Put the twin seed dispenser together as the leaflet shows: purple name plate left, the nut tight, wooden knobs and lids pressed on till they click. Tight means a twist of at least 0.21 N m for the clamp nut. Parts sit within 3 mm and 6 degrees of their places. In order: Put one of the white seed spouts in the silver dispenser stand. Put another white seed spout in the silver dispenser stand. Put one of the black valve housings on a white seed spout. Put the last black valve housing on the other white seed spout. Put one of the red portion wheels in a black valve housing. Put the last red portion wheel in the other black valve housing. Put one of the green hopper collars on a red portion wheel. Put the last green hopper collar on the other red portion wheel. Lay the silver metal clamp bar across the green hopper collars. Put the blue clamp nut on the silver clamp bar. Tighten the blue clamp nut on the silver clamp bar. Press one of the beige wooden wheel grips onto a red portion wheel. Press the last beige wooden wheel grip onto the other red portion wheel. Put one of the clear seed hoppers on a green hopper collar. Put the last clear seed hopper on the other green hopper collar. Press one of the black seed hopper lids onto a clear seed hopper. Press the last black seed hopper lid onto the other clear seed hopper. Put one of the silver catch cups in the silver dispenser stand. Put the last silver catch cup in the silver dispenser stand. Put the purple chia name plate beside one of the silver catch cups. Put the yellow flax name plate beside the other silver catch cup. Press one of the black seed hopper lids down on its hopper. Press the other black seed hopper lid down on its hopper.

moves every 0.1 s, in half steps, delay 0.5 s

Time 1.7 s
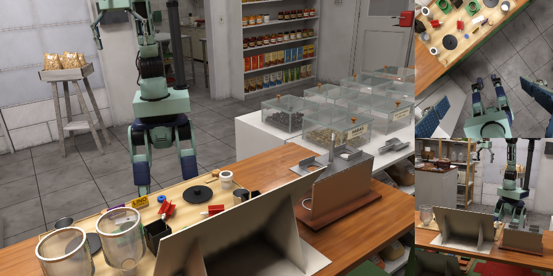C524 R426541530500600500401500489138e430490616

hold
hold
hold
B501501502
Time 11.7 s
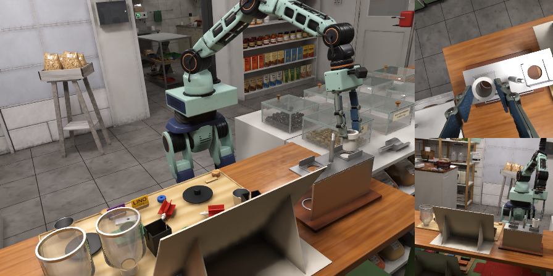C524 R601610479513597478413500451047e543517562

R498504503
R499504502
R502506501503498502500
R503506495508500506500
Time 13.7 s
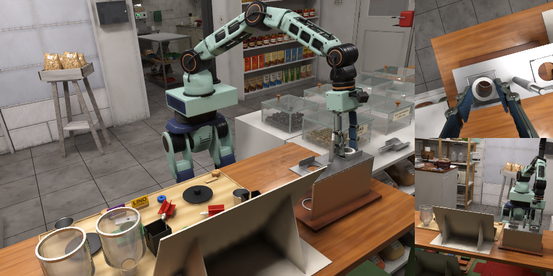C524 R601625478509599485413500451047e547528556

hold
hold
hold
R500466500
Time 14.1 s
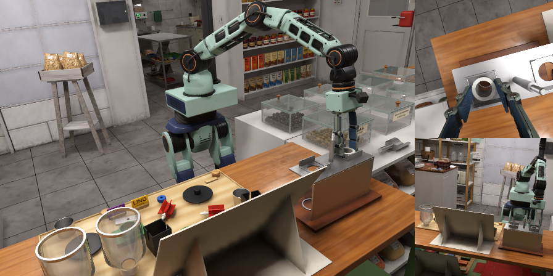C524 R601625478509598485413500451052e547528556

R500430500
R492400497
R480392491502500501510
R459402479
R440432470503500502500
R424466462505500503500
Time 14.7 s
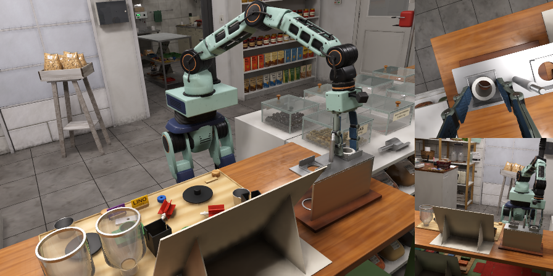C524 R601623478509598485413500451057e546527557

R414490455505500503500
R426506463
R440512470503502502500
R442520472
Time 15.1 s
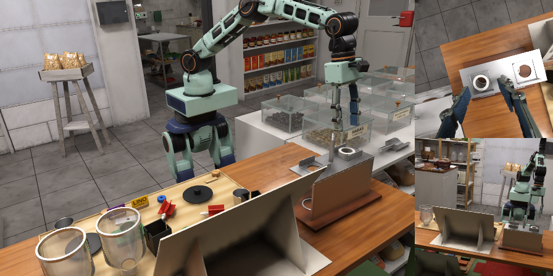C524 R597601476509598485413500450066e541519557

R432528465503500502500
R414536459505500503500e477512470
R400542455505500503500e474518464
R396550454505500503500
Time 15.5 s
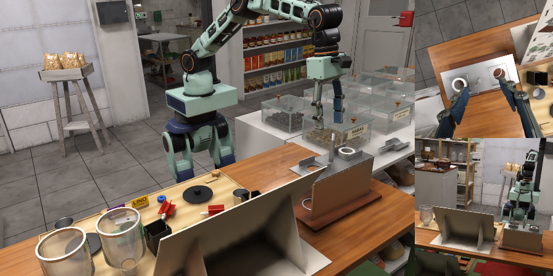C524 R580597467507599488413500450067e533517552

R396552457503500502500
R395558461503500502500
R396560464505500503500
R398564465
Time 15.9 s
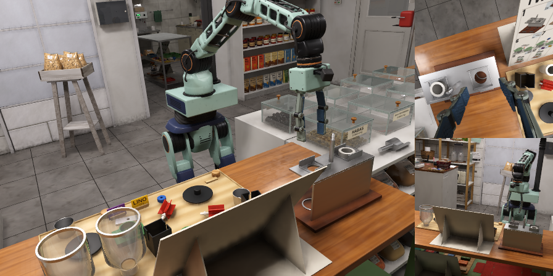C524 R564602459506599491413500451067e528518546

R399564466503500502500
R400564469502502504500
R400566469502502504500
R412560473503500502500
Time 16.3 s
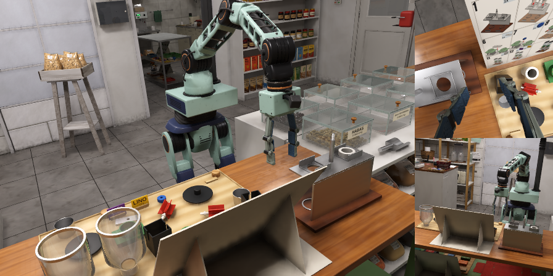C524 R538616449504600495413501451067e518526535

R428556477503500502500
R457554485
R482550495
R497528498
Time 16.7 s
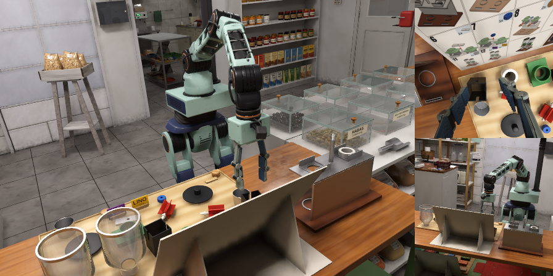C524 R519628442502600498413500451067e511532528

hold
hold
R500500500
R500504500
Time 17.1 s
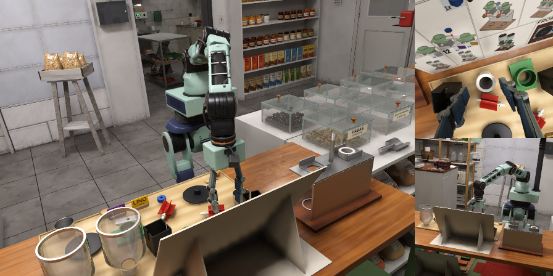C524 R503641437500600501413501451067e502544521

R498524503
R498542506
R498532506
hold
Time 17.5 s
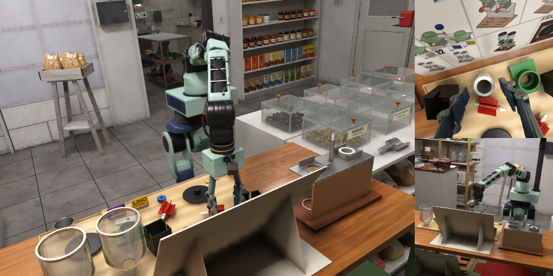C524 R503645437500600500413500451067e502546520

R500498500
R500500500500500500460
R500500500500500500460
R500500500500500500460
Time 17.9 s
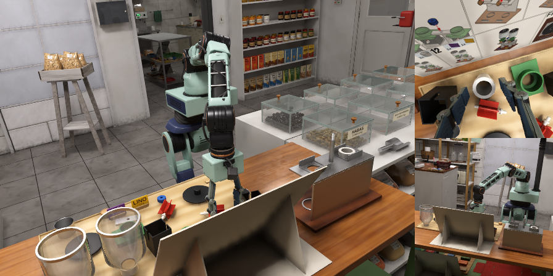C524 R503650438500600500413500451067e502547520

R500498500500500500460
R500500500500500500490
R500500500500500500490
R500500500500500500490
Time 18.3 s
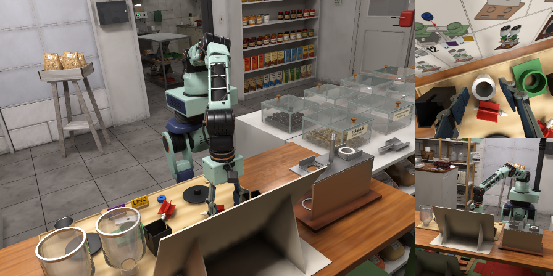C524 R502651438500600500413500452064e502548520

hold
hold
hold
hold
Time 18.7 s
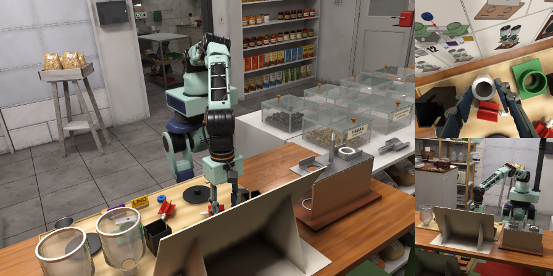C524 R502651438500600500413500452048e502547520

R500466500
R506430502e511464512
R524408507
R546408515500500500500
R571418520
R593434528498500499500
R606446533497500498500
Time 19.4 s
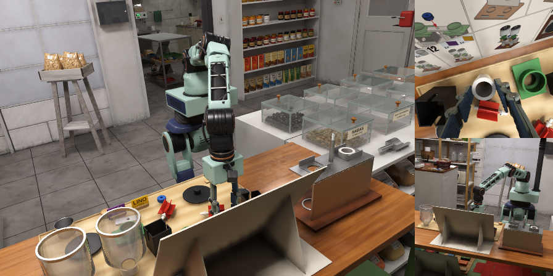C524 R502649438500600500413500452047e502546520

R610450535
R607452536498500499500
R607452536497500498500
R609450539
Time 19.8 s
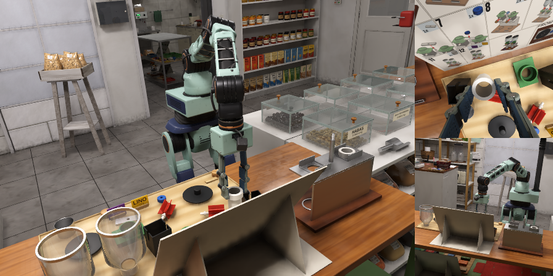C524 R512629441501600499413500451047e508534526

R603452540498500496500
R599458537
R588466535498498499500
R569490526498498499500
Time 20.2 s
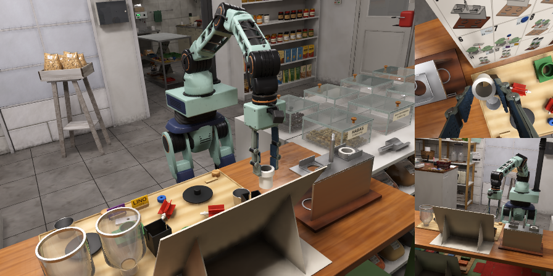C524 R535618448501600496413499452047e518526535

R551514518498500499500
R526536508e520510507
R510544502500500497500e513510502
R502530501
